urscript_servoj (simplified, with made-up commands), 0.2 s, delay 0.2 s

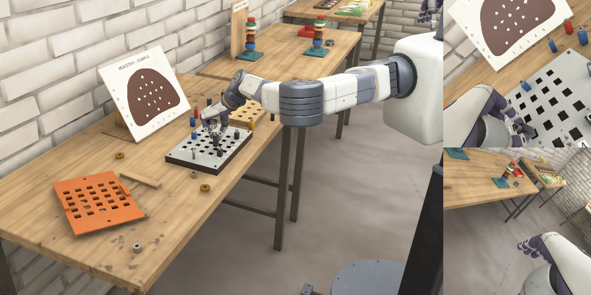R joints 118 74 -73 128 -94 113 -106, 398 -340 327, 0 0 -100, 88 -48 0, 96, tips 15 -12 123, 21 106 124, 4 106 125, -13 107 122, -28 104 102. L joints 71 111 -83 122 57 -55 62, 374 558 74, 0 0 -100, -80 -60 0, 3, tips 15 -34 124, 16 -58 126, 7 -45 63, -10 -43 56, -22 -42 51. Torso joints 655. Base. Camera -732 1107 726, 77 -40 -49, -46 -89 0
right: servoj([2.0642, 1.2993, -1.2760, 2.2388, -1.6474, 1.9779, -1.8421])
right: rq_move(0)
right: set_thumb([0.015, -0.012, 0.123])
right: set_index([0.021, 0.106, 0.124])
right: set_middle([0.004, 0.106, 0.125])
right: set_ring([-0.013, 0.107, 0.122])
right: set_little([-0.028, 0.104, 0.102])
left: servoj([1.2333, 1.9431, -1.4527, 2.1314, 0.9903, -0.9578, 1.0904])
left: rq_move(248)
left: set_thumb([0.015, -0.034, 0.124])
left: set_index([0.016, -0.058, 0.126])
left: set_middle([0.007, -0.045, 0.063])
left: set_ring([-0.010, -0.043, 0.056])
left: set_little([-0.022, -0.042, 0.051])
set_torso([0.655])
set_base([0.000, 0.000, 0.0000])

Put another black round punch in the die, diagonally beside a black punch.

right: servoj([2.0650, 1.3004, -1.2753, 2.2403, -1.6462, 1.9785, -1.8415])
left: servoj([1.2272, 1.9249, -1.4675, 2.1450, 0.9202, -0.9920, 1.1794])
left: rq_move(255)
left: set_thumb([0.016, -0.044, 0.122])
left: set_index([0.018, -0.047, 0.122])
left: set_ring([-0.010, -0.042, 0.056])
left: set_little([-0.021, -0.042, 0.051])
set_base([0.000, 0.000, 0.0002])
